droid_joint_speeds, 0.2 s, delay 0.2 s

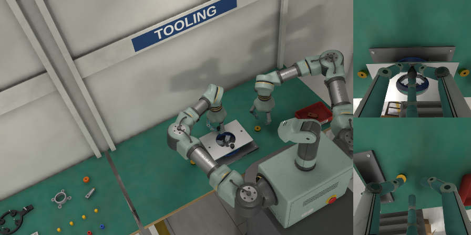R joints 104 34 -109 109 -110 91 -4, 469 -150 76, 0 0 -100, -66 -75 0, 42, tips 0 -29 146, 25 15 147, -25 14 146. L joints 97 18 -99 85 -113 102 -28, 530 64 75, -5 0 -100, 47 -88 -3, 12, tips 0 14 145, 11 -7 145, -12 -7 146. Torso joints 283. Base. Camera -482 547 1535, 62 -18 -76, -45 -88 -16

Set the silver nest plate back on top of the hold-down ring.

[0.00, 0.00, 0.00, 0.00, 0.00, 0.00, 0.00, 0.71, 0.000, 0.000, 0.000, 0.000, 0.000, 0.000, 0.000, 0.000, 0.000, -0.04, -0.01, -0.01, -0.01, -0.02, -0.04, 0.02, 0.76, 0.000, 0.000, 0.000, 0.000, 0.000, 0.000, 0.000, 0.000, 0.000, 0.000, 0.000, 0.000, 0.00]
